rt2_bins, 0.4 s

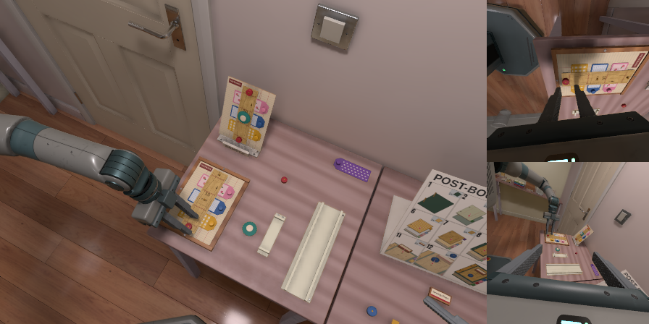R 459 -292 1117, 25 89 -38, 95 -16 26, 128. L 452 179 831, 12 -44 -89, 96 28 0, 33. Base. Camera 309 -94 1735, 36 26 -89, 59 -81 0

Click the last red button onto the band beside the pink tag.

0 128 128 128 128 128 128 0 177 105 132 125 127 153 189 128 128 128
